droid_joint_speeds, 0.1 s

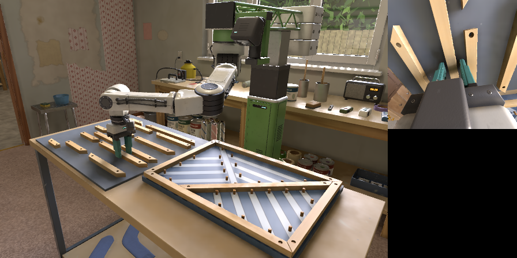R joints -32 79 89 87 -79 -91 35, 825 -121 30, 0 0 -100, -100 0 0, 36. Torso joints 350. Base. Camera 1324 698 468, -69 -63 -35, -67 74 0

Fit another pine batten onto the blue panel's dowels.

[0.00, -0.01, 0.01, 0.01, 0.01, 0.01, -0.01, 0.61, 0.000, 0.000, 0.000, 0.00]
